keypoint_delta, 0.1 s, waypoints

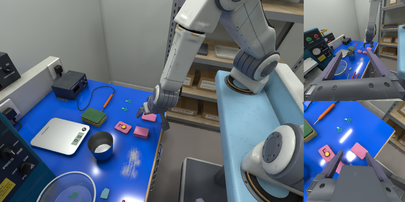R 15 521 468, -19 86 47, 93 1 36, 74. L 50 262 43, -37 23 90, 93 13 35, 80. Camera 1344, 5 69 73, 100 -7 0

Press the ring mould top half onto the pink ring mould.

R489504515519507516543509468 L500500500
